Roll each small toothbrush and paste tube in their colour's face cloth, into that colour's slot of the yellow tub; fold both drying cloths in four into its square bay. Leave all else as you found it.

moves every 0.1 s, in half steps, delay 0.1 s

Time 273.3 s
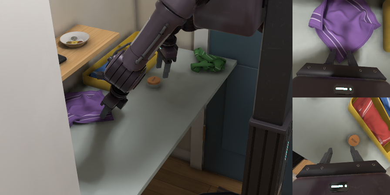C534 R512725632485598509465487593058e606661610 L456748595457587524549500587036e485649507

hold
L501500498
hold
L501500498500500500496
L501502498
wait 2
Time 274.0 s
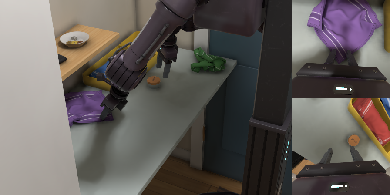C534 R512725632485598509465487593058e606660610 L456748595457587525549500587036e485649507

L501502498
L501502498500500500496
hold
L501502498500500500496
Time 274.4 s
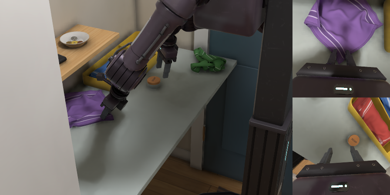C534 R512725632485598509465487593058e606661610 L456748595457587525549500587028e485649507

hold
L501502498500500500496
hold
L501502498500500500496
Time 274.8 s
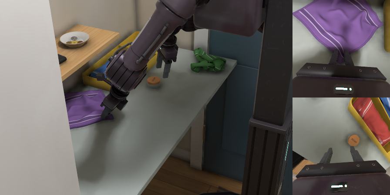C534 R512725632485598509465487593058e606661610 L456748595457587525549499587020e485649507

hold
L501502498500500500496
hold
L501502498500500500497
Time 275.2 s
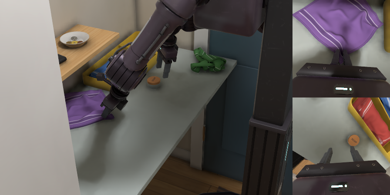C534 R512725632485598509465487593058e606661610 L456748595457587525549499587013e485650507

hold
L501502498500500500497
hold
L501502498500500500497
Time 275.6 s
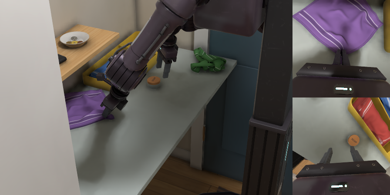C534 R512725632485598509465487593058e606661610 L456748595457587525549499587005e485650507

hold
hold
R502500494499502502478 L512492489497502501500
R501502490499506504500 L521482479497506501500
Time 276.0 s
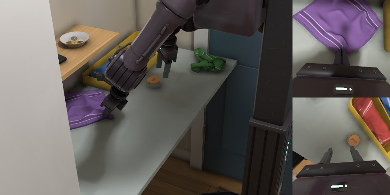C534 R512725632485598508466487593058e607660610 L457748594457587525549500587003e485649506

R505502485496510507500 L531482468500510500506e485486460
R506502481495512509500 L536486457500514500500
R505502478496512507500 L538492451500514500500
R504504480496512507500 L537498449500514500500
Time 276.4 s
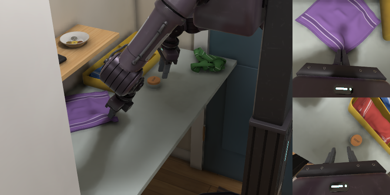C534 R512726629480598507475488596036e610659610 L464745586459587528557500582004e482646496

R506504481496512507500 L536502450502514501500
R503504482495512509500 L536500450500516500500
R503504482495512509500 L537500449500516500500e491480462
R506504481496510507500 L536500450500514500500e490478465
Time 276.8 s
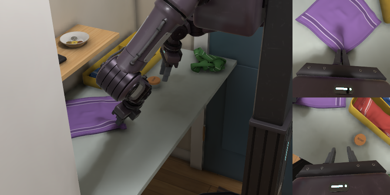C534 R513727625475597505484491598036e614658609 L472745575463587533566500575004e481642486

R506504481494512506500 L536500450500514500500
R505504483494512506500 L539500449500516500500
R503502482495512509500 L539500449500514500500
R506504481495512509500 L538500451500514500500
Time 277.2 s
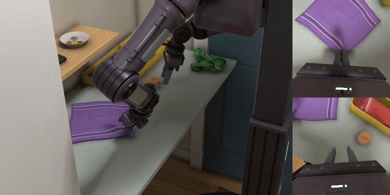C534 R514728621470595504494494600036e618656607 L480745563467587537574500567004e480638478

R505504483496512507500 L536500450500516500500
R505504483496512507500 L536500450500516500500e500482473
R503504484496510507500 L536500452500514500500e501484477
R505502485496508507500 L529500459502510501500e502488480
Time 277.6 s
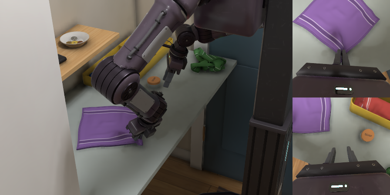C534 R515729617465594503503498600036e621655606 L488745553471587540581500558004e481634471

R504502489496508505500 L525500468500508500500
R502502492499506504500 L520500477500508500500
hold
R503500499
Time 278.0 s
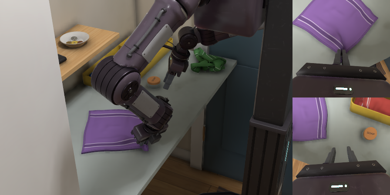C534 R515730615463593503507499600036e622654605 L492746548473587542584499554004e481633469

hold
hold
L503498499
hold
R504500501
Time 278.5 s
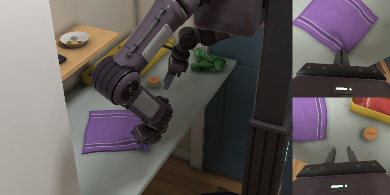C534 R515730615463593503507499600036e622654605 L492746548473587542584499554004e481633468

hold
hold
hold
R493502489499492502500
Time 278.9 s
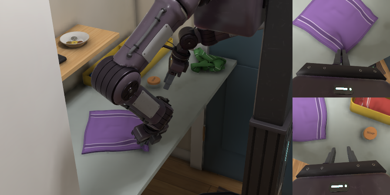C534 R515730615463593503507499600036e622654605 L492746548473587542584499554004e481633468

R482506478499482502500
R473508471499476502500
R467510465499470502500
R466512462499468504500
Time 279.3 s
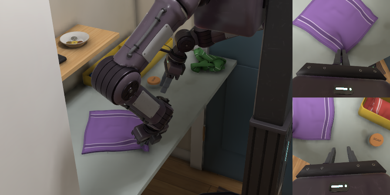C534 R509732609462592496489500599036e617657607 L492746548473587542584500554004e481633468

R466512460499468504500
R468512461499468502500
R466510462499468502500
R466512462497468503500
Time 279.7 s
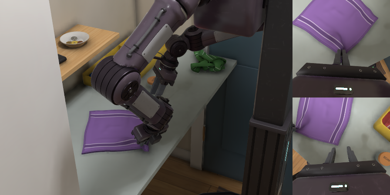C534 R501735600462591486465500594036e608660609 L492746548473587542584499554004e481633468

R468516463497468503500
R471522466499472502500
R475528471500476500500
R484530478500480500500
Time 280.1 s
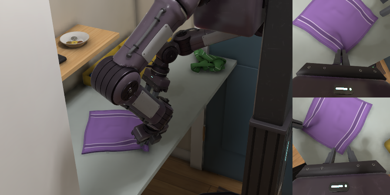C534 R494740593465591477446500584036e598663610 L492746548473587542584499554004e481633468

R488526486499486502500
R496516492499492502500
hold
hold
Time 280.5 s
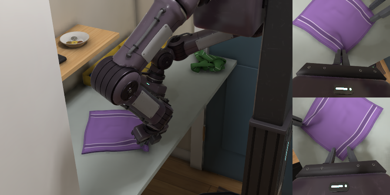C534 R492744590466591475440500580036e594663611 L492746548473587542584499554004e481633468

hold
R501508503
R501520503
R501524503
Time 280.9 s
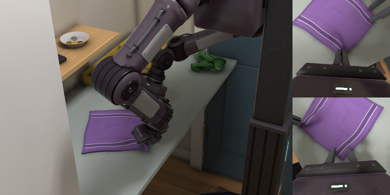C534 R492746591466591475440500580036e593663611 L492746547473587542584499554004e481633468

R503520503
R503512503
hold
hold
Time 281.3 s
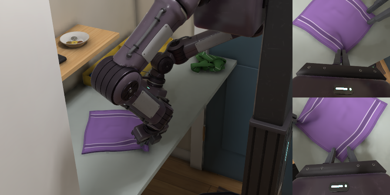C534 R492749591466590475440500580036e592663611 L492745547473587542584500554004e481633468

hold
R504504501501500498496
hold
hold
hold
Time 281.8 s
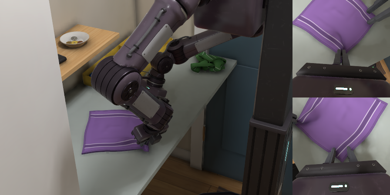C534 R492749591466591475440500580036e592663611 L492746548473587542584499554004e481633469

hold
R504504501500500500496
hold
R504504501500500500496
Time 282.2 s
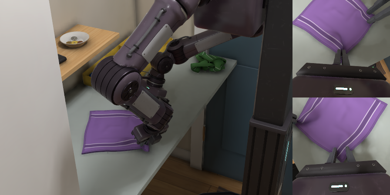C534 R492749591466591475440500580029e592663611 L492746548473587542584499554004e481633469

hold
R504504501501500498496
hold
R504504501500500500496
